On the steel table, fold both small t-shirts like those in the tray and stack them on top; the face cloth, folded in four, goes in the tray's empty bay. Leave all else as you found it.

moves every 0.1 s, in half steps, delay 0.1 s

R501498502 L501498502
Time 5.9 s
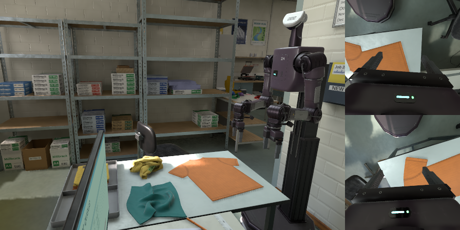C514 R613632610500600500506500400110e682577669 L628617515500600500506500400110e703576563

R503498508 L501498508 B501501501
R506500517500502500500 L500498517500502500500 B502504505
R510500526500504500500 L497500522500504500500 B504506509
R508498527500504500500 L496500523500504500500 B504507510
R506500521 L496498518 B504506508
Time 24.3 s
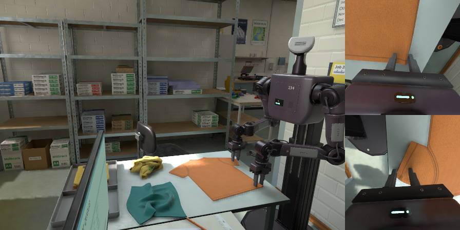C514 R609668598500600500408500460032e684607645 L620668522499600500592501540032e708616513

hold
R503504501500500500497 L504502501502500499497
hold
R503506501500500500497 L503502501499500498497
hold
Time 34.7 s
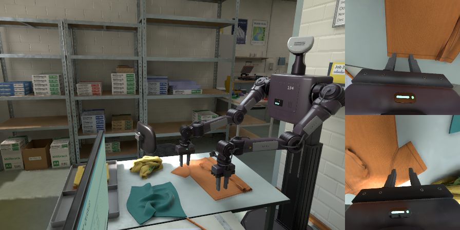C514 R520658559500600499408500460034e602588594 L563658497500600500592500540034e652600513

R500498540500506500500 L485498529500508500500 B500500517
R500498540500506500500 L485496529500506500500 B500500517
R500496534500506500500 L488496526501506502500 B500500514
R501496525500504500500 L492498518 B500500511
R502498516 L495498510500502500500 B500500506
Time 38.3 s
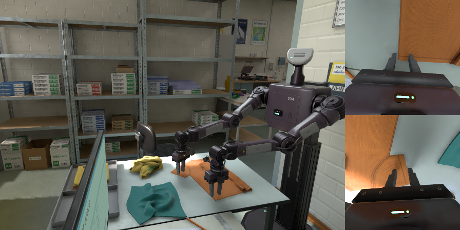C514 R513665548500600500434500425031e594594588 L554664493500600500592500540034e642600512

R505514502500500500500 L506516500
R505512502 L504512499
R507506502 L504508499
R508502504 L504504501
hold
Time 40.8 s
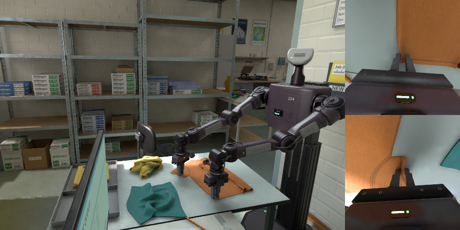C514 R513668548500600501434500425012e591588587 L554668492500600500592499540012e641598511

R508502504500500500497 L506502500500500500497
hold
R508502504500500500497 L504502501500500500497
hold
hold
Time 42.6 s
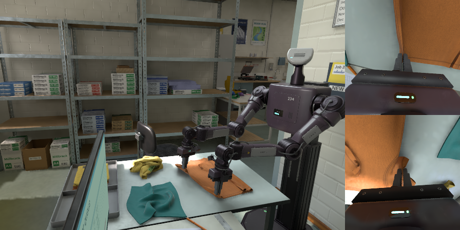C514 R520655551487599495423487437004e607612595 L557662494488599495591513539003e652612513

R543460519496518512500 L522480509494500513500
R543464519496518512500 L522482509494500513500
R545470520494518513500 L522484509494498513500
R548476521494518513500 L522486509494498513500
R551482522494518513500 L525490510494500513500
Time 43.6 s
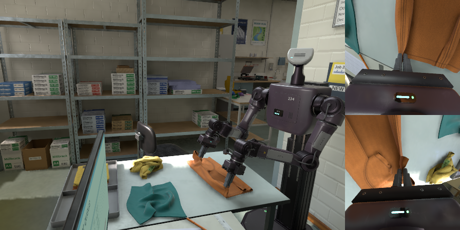C514 R545645561461592493414461467004e623626622 L569656499465592485585538537003e673625512

R547516519496518512500 L522508509494500513500
R545522518496518512500 L522510509494500513500
R540528517494518513500 L520512510494500513500
R538530516494518513500 L517514507494500513500
R533532514494518513500 L515516507496500512500
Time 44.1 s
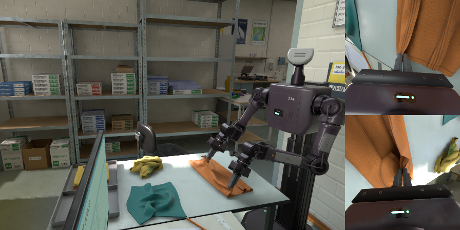C514 R558652567448585497415448487004e624622644 L575659502453586479579552534003e688629511

R527532511494516513500 L515516505496500512500
R522530509495512510500 L512514504495500510500
R517528507496512508500 L510512503496500508500
R514522503498510505500e474482510 L507510502496500508500
R510516503498506505500e479484507 L504508501498500507500
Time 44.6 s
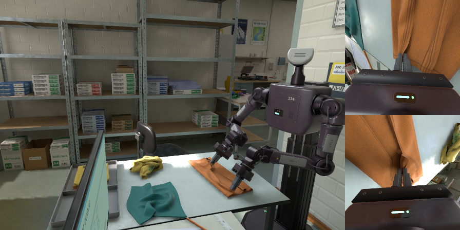C514 R563660569440580501420440499004e616615651 L578664503445580476574560532003e695631512

R507510502499504503500 L504504501499500504500
R504506501499502503500 L504502501499500503500
hold
hold
hold
hold
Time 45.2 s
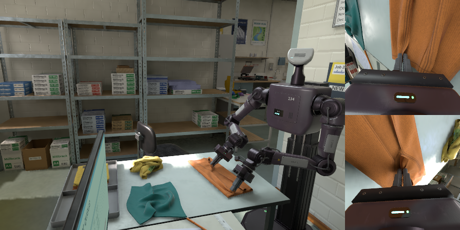C514 R563662570438579501421438501004e614613651 L578664503443579476572562531003e697631513

hold
R504498499
R503498497500502500500
hold
R503500497
hold
R502498499
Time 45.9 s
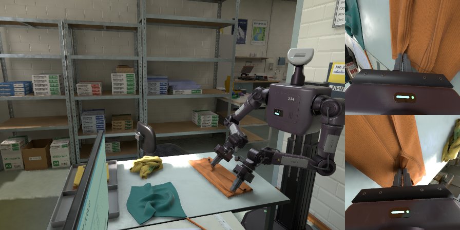C514 R564663569439579502421439502004e613613650 L578664503443579476572562531003e697631513

hold
hold
R502498499500500500522 L502498499500500500523
hold
hold
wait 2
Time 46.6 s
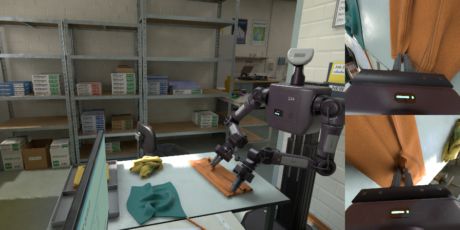C514 R563663569439579502421439502024e613614650 L578664503443579476572562531021e697631513

hold
L503502501
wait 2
R502496499
L503500501
R502496499
R503494501 L502498499
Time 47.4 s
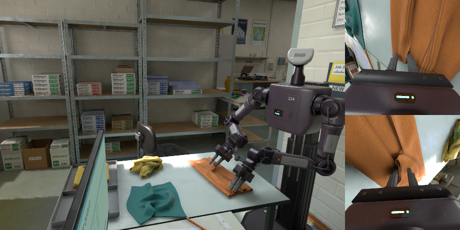C514 R563662569439579502421439502026e613613650 L578664503443579476572562531026e697631513

R503492501 L502496499
R504492499 L502494499
R506492498 L504490501
R508488499 L508488504
R515484499 L513484506
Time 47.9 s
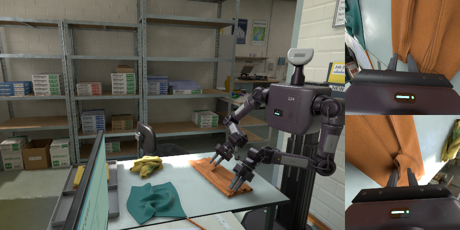C514 R564661569439579502421439502026e611612651 L578662503443579476572562531026e697631512

R518480498 L517480507
R519476500 L517476507
R521474499 L517476507
R521472499502496495500 L517472507502500495500
R519470500503490486500 L517472507506500487500
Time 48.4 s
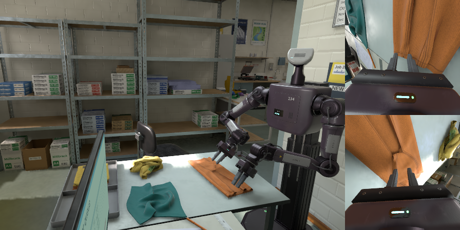C514 R568656569439579502421439502026e604606651 L582657504443579476572562531026e698631508

R519468500505486479500 L515468505508500480500
R519466500506484475500 L515464507510500475500
R516464498506484475500 L515462505511498477500
R515464499504486477500 L515462505511500479500
R511468500504488482500 L512468504508500482500
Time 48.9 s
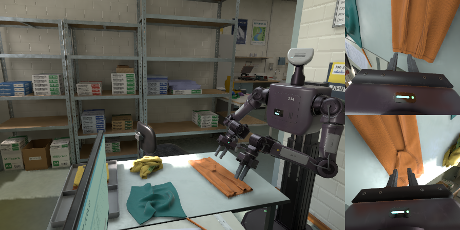C514 R572647569456590498411456489026e613614650 L586649506459589482582545536026e688628499

R509474501503490486500 L508472504505500485500
R508480499503494490500 L505480502505500490500
R506486498502496495500 L504488501504500494500
hold
hold
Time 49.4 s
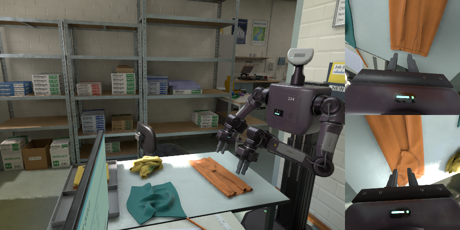C514 R574640568467594497408467480026e613616646 L588642507470595487587533538026e682625497

hold
hold
hold
R501500502
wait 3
B500503500
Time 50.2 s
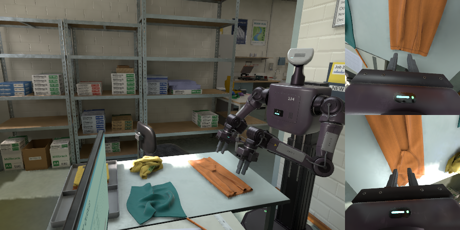C514 R574640569467594497408467480026e614616646 L588642507470595487587533538026e682625497

B501515500
L504498499 B502530499
B503543498
B503550499
B503550499
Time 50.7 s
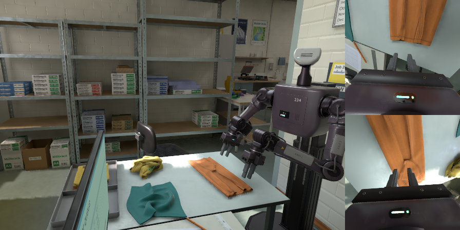C514 R580641556467594497407467481026e618616635 L593642494470595487587533537026e686625486

B502541498
B501527498
B501511500
hold
hold
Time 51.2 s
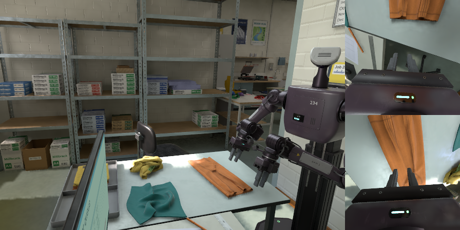C514 R586640541467594497407467481026e626616619 L600642480470595488587533537026e693625469

hold
hold
hold
hold
hold
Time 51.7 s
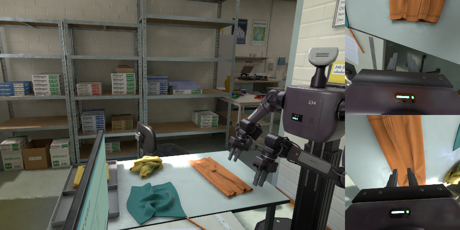C514 R586640541467594497407467481026e626616619 L599642480470595488587533537026e693625469

hold
R503494501 L503494501
R502482499e501486496 L502482499e499484503
R502468499e501468496 L502468499e499468504
R502454499e499460496 L502454499e497458503
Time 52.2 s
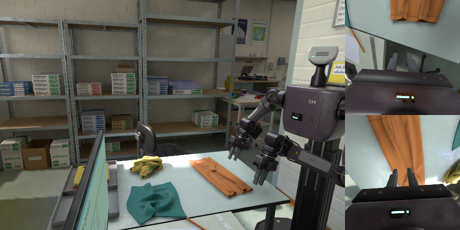C514 R586637542467594497407467481026e626612619 L599638480470595487587533537026e693621469

R504446501e496458495 L503446501e493456498
R503450501e497458497 L502450499e493456498
R502456499e499460496 L502456499e496458501
R502460499e501462496 L502460499e499460504
R502460499e501462497 L503460501e499460504
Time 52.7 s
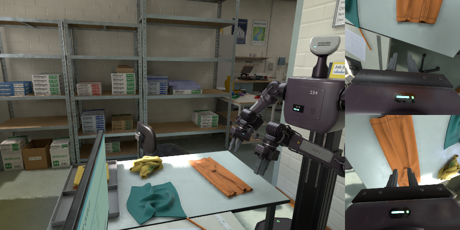C514 R586625542467594497407467481026e625602619 L599626480470595487587533537026e692612468

R503462501e503462497 L503462501e499460504
R504472501e508466497 L502472499e503464509
L502488499
R502496499
hold
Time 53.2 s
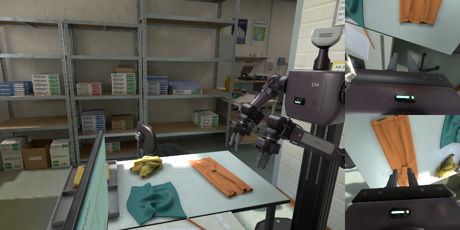C514 R586618542467594497407467481026e626593619 L599620480470595488587533537026e693603469

L502496499
hold
R504498501500500500511
R504500499500498500500 L504498501
R501502497500496500500 L506498498
R500504494502494499500 L506500498500502500500
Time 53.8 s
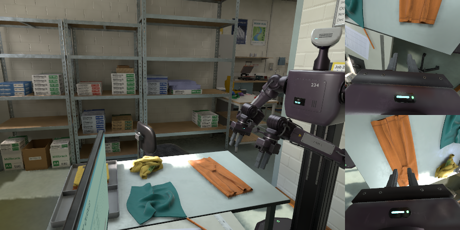C514 R586618541467595497408468480026e627594619 L600620480470595487587533537026e693603469

R498506490502492499500 L508500497499504498500
R498508488504488499500 L511500496501506497500
R497510486504484499500 L512500493501506497500
R496514482504480499500 L514502491501506497500
R495516481505478496500 L516502490499508496500
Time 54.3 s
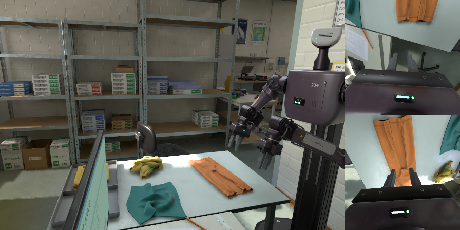C514 R585621538469595496410470468037e629597614 L602620478471595489589531533026e696604470

R494518477505474496500 L519504489501510496500
R495524474506470498500 L521504486501510496500
R496526472508468497500 L523504487500510494500
R495526470507466495500 L527504486500512494500
R496526472507466495500 L526506484500512494500
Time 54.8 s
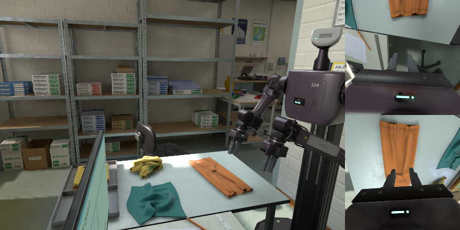C514 R582628531475597494421476443037e635603604 L607622475475597492593526524026e700605471

R496528472507466495500 L526508484500512494500
R499530473507464495500 L526506484500512494500
R501530472508464497500 L528506483500512494500
R503528473508466497500 L529504481500512494500
R503526473507466495500 L530506483500512494500
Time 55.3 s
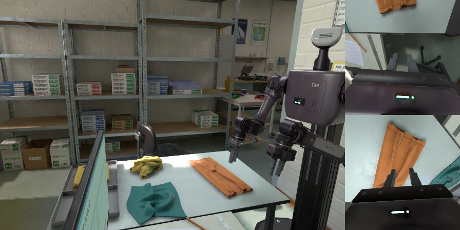C514 R581636523482598494445484418037e641606593 L614624470480598495597521513026e705606472

R503528473507466495500 L528506483500514494500
R503530473507466495500 L529506481502514493500
R508530474507466495500 L533508480502514493500
R511532473507466495500 L537508478499514492500
R511534471508466497500 L540508475499516492500
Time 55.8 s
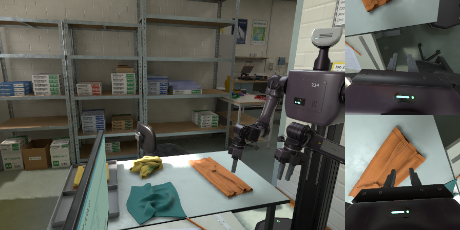C514 R582645515489599496474493404037e644606583 L622626464486599498599514500026e710607474

R513534470507466495500 L542510474501516491500
R515532471507466495500 L542510474501516491500
R514532474505466496500 L540510475499516492500
R513532476505464496500 L536508476499516492500
R512532481507466495500 L533506480499516492500e510502516
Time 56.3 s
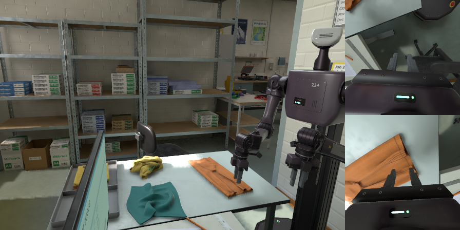C514 R585655507494600499507500400037e646605575 L633629456494600499599506484026e716607475

R510528486507466495500 L524504485500516494500e497508544
R507526491507468495500 L518504491502514493500e485510563
R504524499506476498500 L510500498500510494500e475506560
R503520501502484499500 L505500502e475502549
R501516502500492500500 Le484502527
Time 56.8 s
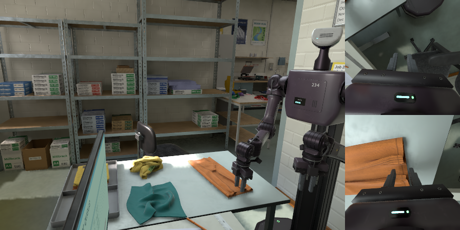C514 R587662504497600505534505406037e645604572 L638630453499600501596501472026e715609487

R501514502500496500500
R501512502500498500500
R501510502500498500500
R501508502500498500500
R501506502500498500500
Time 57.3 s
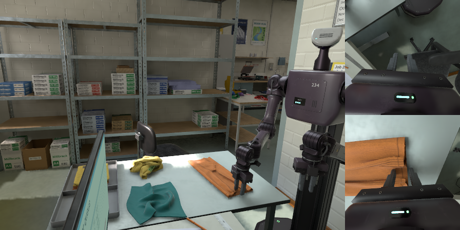C514 R587667504497600505539506408037e645604571 L638630453500600500596500472026e713609491

R501504502500498500500
R503502501
hold
R501502502
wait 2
R501502502500498500497
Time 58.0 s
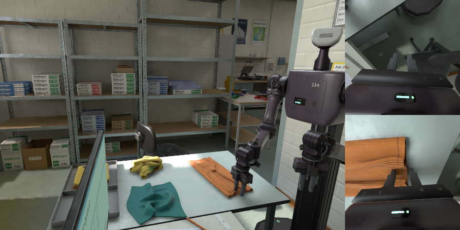C514 R587668504497600505539506408037e645604571 L638630453500600500596500472026e713609490

hold
hold
hold
R501502504500500500497
hold
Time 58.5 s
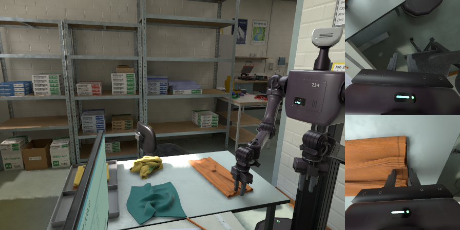C514 R587668504497600505540506409031e645604571 L638630453500600500596500472026e713609490

R501502504500502500497
hold
R503502501500500500497
hold
R501502504500500500497
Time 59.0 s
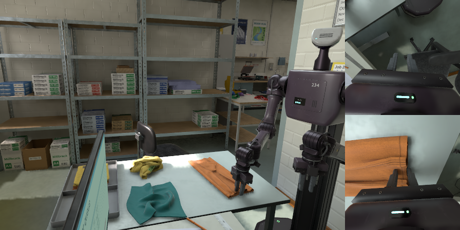C514 R587668504497600505540506408026e645604571 L638630453500600500596500472026e713609490

hold
R503502501500500500497
hold
R501502504500500500497
hold
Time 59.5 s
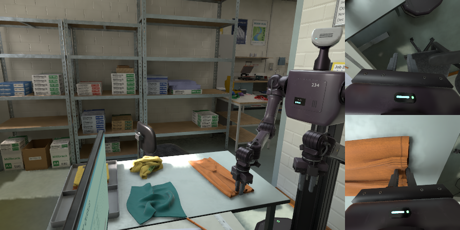C514 R587668504497600506540506409018e645604571 L638630453500600500596500472026e713609490

R503502501499500498497
hold
R501502502500500500497
hold
R501504504500500500497
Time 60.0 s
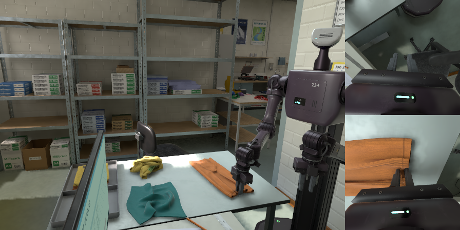C514 R587668504497600506540506409012e645604570 L638630453500600500596500472026e713609490

hold
R503504501500500500497
hold
R501504504
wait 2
R501504504500500500497
